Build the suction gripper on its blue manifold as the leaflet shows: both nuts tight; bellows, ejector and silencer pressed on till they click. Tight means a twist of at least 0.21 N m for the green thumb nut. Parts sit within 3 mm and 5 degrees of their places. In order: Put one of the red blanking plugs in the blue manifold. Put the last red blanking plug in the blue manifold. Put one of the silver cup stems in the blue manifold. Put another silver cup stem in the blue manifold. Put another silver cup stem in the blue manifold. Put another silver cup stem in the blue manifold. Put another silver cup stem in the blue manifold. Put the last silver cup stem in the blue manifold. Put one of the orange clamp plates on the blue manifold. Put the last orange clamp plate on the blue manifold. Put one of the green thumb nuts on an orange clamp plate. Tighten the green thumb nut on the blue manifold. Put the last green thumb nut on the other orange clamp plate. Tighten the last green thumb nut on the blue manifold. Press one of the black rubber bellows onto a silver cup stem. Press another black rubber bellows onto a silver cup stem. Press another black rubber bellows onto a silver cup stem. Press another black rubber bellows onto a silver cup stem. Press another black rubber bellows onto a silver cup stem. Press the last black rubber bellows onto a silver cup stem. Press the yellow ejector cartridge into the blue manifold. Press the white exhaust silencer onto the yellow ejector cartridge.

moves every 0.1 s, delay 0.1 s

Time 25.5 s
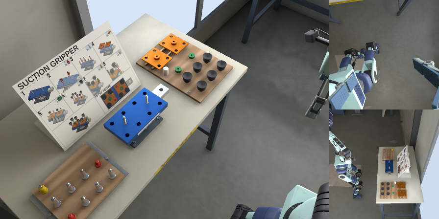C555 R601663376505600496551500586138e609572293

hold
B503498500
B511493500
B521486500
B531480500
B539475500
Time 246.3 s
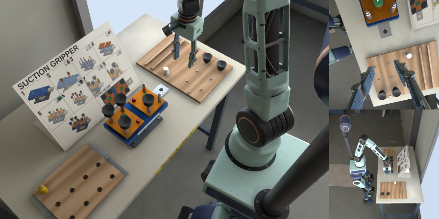C555 R517702454500600499422500562056e542580390

R530522539
R530523540
R529525539
R528526537
R527527536
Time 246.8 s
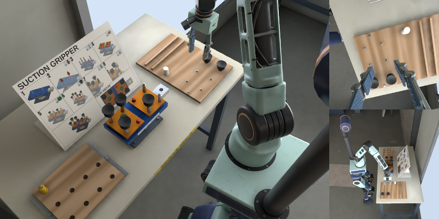C555 R533715475500600499422501562056e544591410

R526529535
R521528528
R512523517
R505515508
R501506503
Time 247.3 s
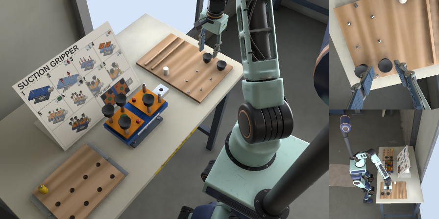C555 R544729490500600499422501562056e548603423

hold
R499499500
hold
R500506500
R500515500
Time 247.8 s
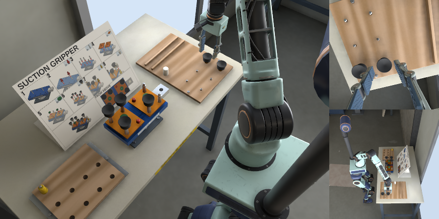C555 R544730490500600500422500562056e547603423

R499520500
R499519500
R500512500
R501505500
hold
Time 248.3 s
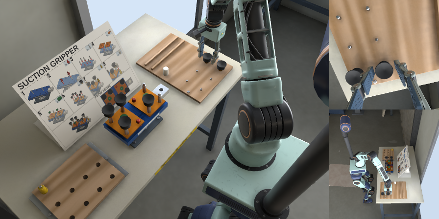C555 R544739490500600500422500562056e547607426

R500500500
hold
R500500500500500500460
R500500500500500500460
R500500500500500500460
R500500500500500500460
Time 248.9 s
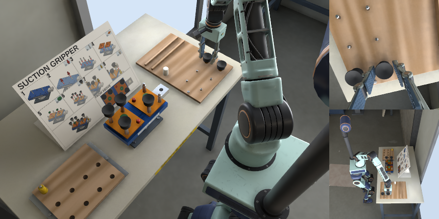C555 R544739490500600500422500562041e547608426

R500500500500500500490
R500500500500500500490
R500496500500500500490
R500489500
R497480497e496488490
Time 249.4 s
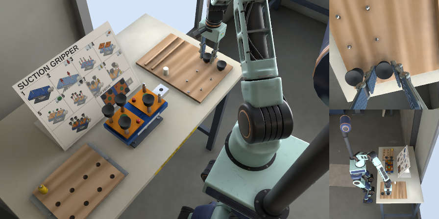C555 R544738490500600500422500562040e547607426

R493470493e494481484
R484465486e493476478
R475467478e490475474
R468472473e487477472
R465475470e487478471
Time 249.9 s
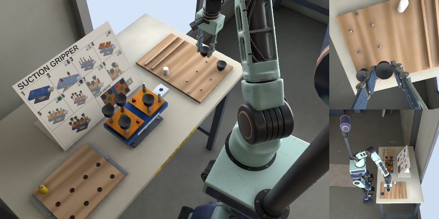C555 R535721483500600501422499562040e543594413

R465477468e489480472
R465478468e490482473
R465480469e491485473
R464481468
R463482467
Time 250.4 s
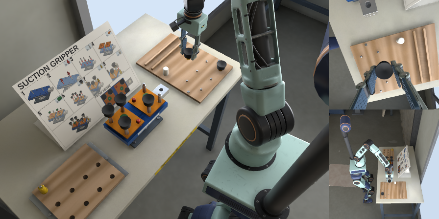C555 R516709465500600501422500562040e538584397

R463483468
R463485468
R462487467
R461488466
R462490467
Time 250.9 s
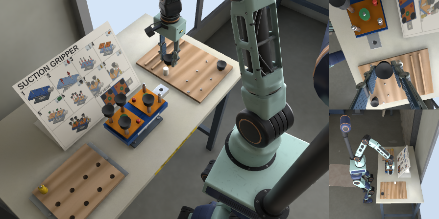C555 R496700447500600500422500562040e535579385

R463495467
R463502468
R470509475
R482514485
R493513493
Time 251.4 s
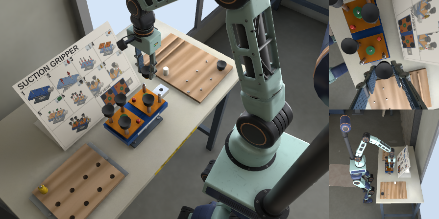C555 R477701431501600500422500562040e529580381

R498506498
hold
hold
hold
R500501501
R500503501
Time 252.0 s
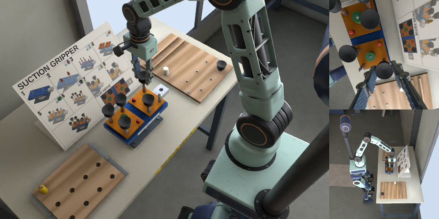C555 R476704430500600500422500562040e528580381

R500505501
R500506500
R500506499
R500505500
R500505500
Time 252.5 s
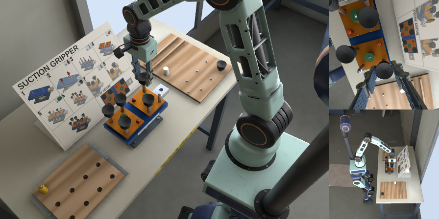C555 R476706430500600500422500562040e527581382

R500505500
R500505500
R500507500
R500509500
R500500500
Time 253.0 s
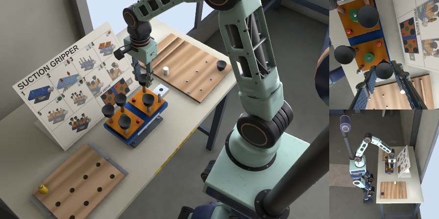C555 R476707430500600500422500562040e526582383

hold
hold
hold
hold
hold
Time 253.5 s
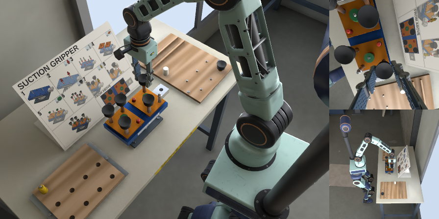C555 R476707430500600500422500562040e527582383

hold
R500499500
hold
hold
R500499500500500500516
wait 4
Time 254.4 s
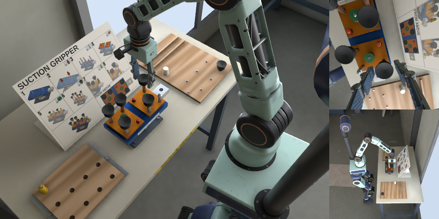C555 R476707430500600500422500562056e527581383

hold
R500495500
R500485500
R502473501
R506462503
R517464509
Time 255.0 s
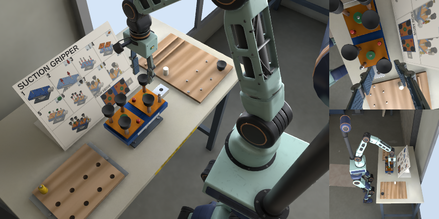C555 R477696431500600500422500562056e532578379

R531477518
R541492524
R543503525
R543509524500500500500
R543513524
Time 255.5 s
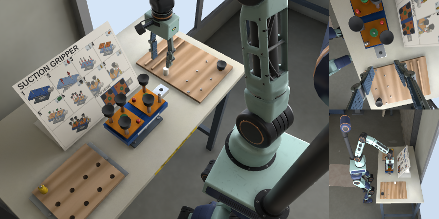C555 R498692443499600500422500562056e540576379

R542515524
R542517524
R541518524
R541519524
R540520524
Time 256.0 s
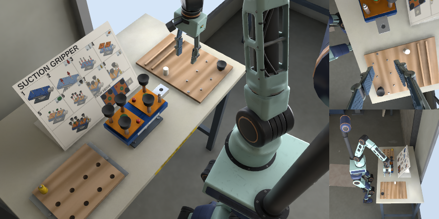C555 R521701456499600499422500562056e543579389

R540521523
R540522523
R539524523
R538525523
R538526522
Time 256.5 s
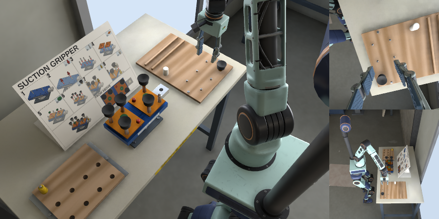C555 R542714469500600499422500562056e548586403

R536527521
R533529519
R526527515
R517522509
R508514504
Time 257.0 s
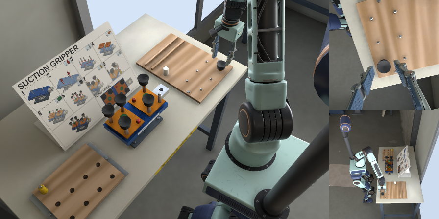C555 R558729478499600499422500562056e554595416

R502506501
hold
hold
hold
R500510501
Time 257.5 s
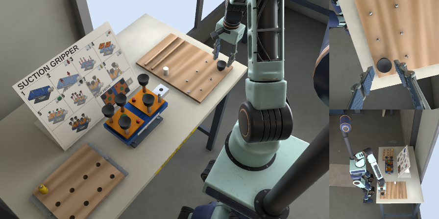C555 R559730479500600500422500562056e554596417

R500520501
R500521500e497511510
R500515500
R500508499
R500503500
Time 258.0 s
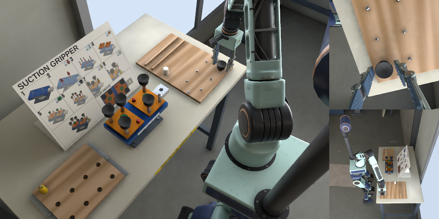C555 R559738479500600500422500562056e553601421

hold
hold
R500500500500500500460
R500500500500500500460
R500500500500500500460
R500500500500500500460
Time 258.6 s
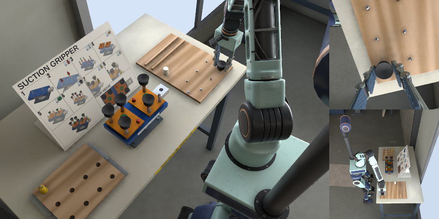C555 R559739479500600500422500562040e553601422

R500500500500500500490
R500500500500500500490
R500496500500500500490
R500489500
R498479497
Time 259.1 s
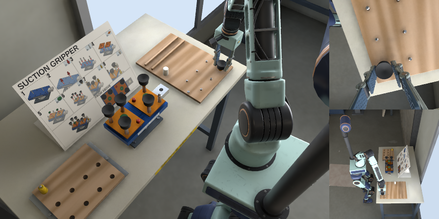C555 R559737479500600500422500562040e553600421

R493470493
R484466486
R474468478
R469472473
R466474470
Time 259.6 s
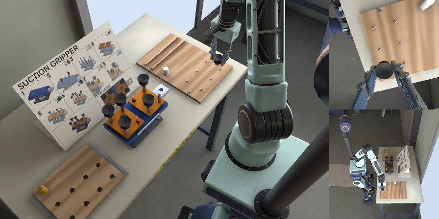C555 R550721471500600501422499562040e551590410

R465477468
R465479468
R464480468
R463481468
R463482468
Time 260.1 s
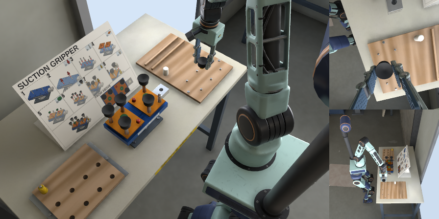C555 R531709454500600501422500562040e546580392

R464483468
R463484467
R462486467
R462489467
R462491467
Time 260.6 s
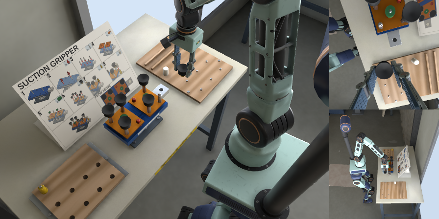C555 R509700434500600501422500562040e545574375

R462495466
R463501468
R471509475
R482514484
R492513493
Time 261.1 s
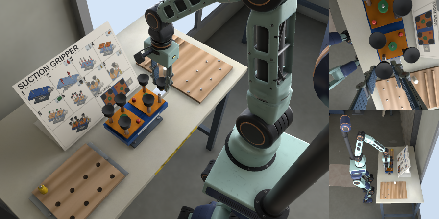C555 R492702419500600500422500562040e541574372

hold
hold
hold
hold
R500501500
R500503501
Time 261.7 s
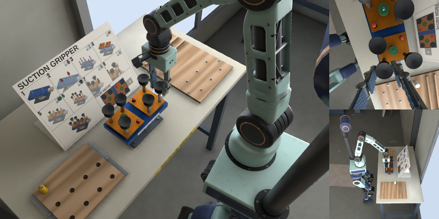C555 R491703418500600500422500562040e540574373

R500505501
R500506501
R500505500
R500505500
R500505500
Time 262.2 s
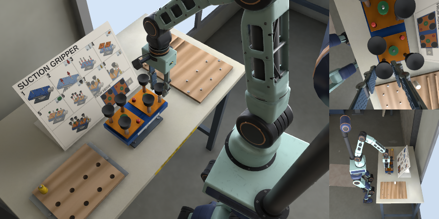C555 R491706418500600500422500562040e539575375

R500505500
R500505500
R500507500
R500500501
R500500500
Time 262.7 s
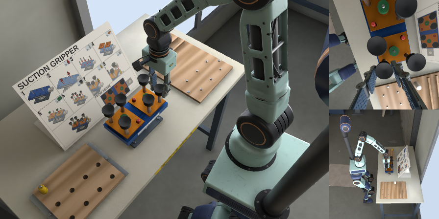C555 R491707418500600500422500562040e538575375

hold
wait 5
R500499500
hold
hold
R500499500500500500516
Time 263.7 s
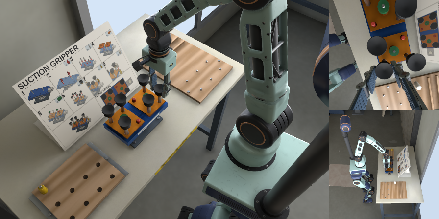C555 R491707418500600500422500562040e538575375

hold
hold
hold
hold
hold
R500495500
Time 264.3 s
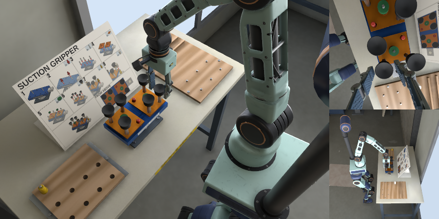C555 R491707418500600500422500562056e538575375

R500485500
R498472498
R494461495
R484464486
R471477476
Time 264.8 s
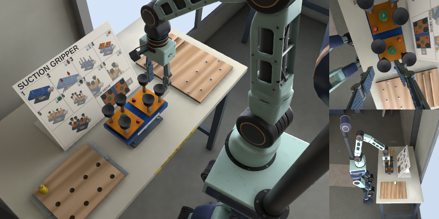C555 R488691415499600500422499562056e545572367

R462491469
R459499467
R459504466500500500500
R459507467
R460509468
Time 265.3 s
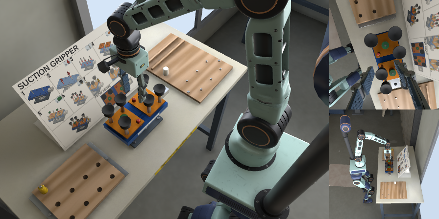C555 R467691397500600500422500562056e536574367

R460510468
R460512467
R461513467
R461513468
R461514468
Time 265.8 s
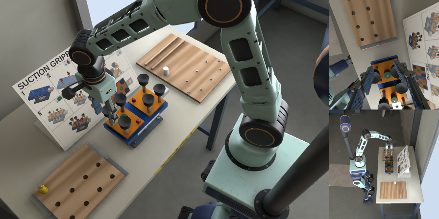C555 R445697379501600500422500562056e520581368

R461515468
R462516469
R462517469
R461518468
R462518469
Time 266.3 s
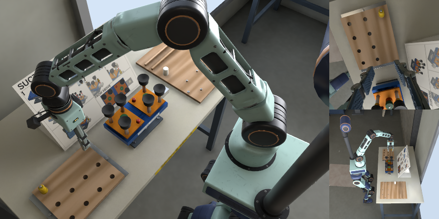C555 R424707361501600500422500562056e501593364

R463519469
R462520470
R462522470
R463524471
R465525472
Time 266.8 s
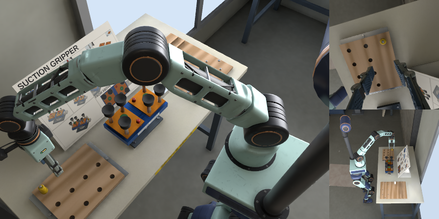C555 R406717346501600500422500562056e487607358

R473524478
R483521487
R491513494
R496505498
R499501500
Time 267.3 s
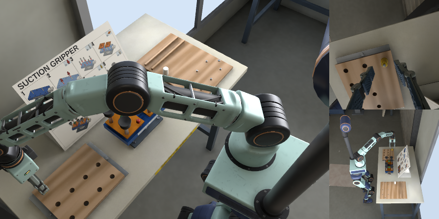C555 R396727337500600501422500562056e477625351

hold
hold
R501506501500500500478
R501514501
R501521501
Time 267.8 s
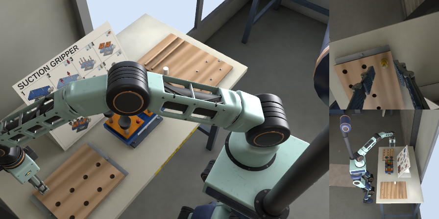C555 R396730338500600500422500562042e476626351

R500523501
R500518500
R500512500
hold
hold
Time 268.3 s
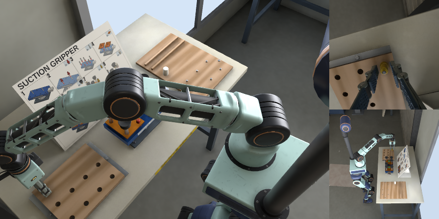C555 R396738338500600500422500562034e475630351

R500500500
hold
R500500500500500500466
hold
hold
hold
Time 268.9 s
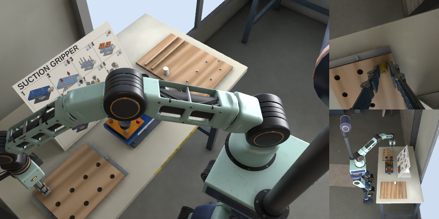C555 R396738338500600500422500562018e475630351

hold
hold
R500499500
R500493500
R500484501
